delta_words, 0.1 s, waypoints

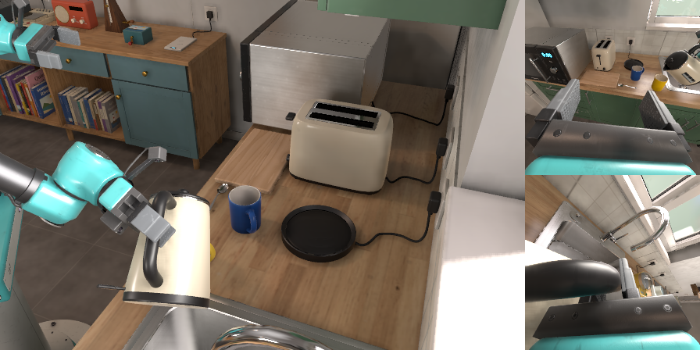R -177 524 549, 77 28 -57, -7 -86 -51, 23. L -498 417 1095, 98 16 -14, -17 20 -96, 94. Camera 787, -1 60 80, 100 1 0

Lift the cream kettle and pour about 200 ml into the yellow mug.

R left 12 down 4 away 4 tipnear 4 tipleft 1 close 23 L right 0
